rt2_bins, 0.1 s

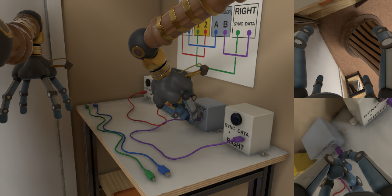R 634 -120 854, 55 -15 -82, -79 22 -58, 0, tips 0 19 150, 10 1 179, 0 -24 109, -11 0 179. L 313 247 861, -7 -15 -99, 11 -98 14, 195, tips 0 110 179, 110 0 179, 0 -110 179, -110 0 179. Base. Camera 1 -575 1127, 68 69 -26, 71 -70 0

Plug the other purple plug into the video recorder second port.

0 128 128 128 128 128 128 255 128 128 128 128 128 128 128 128 128 128 128 128 128 128 128 128 128 128 0 128 128 128 128 128 128 128 128 128 128 128 128 128 128 128
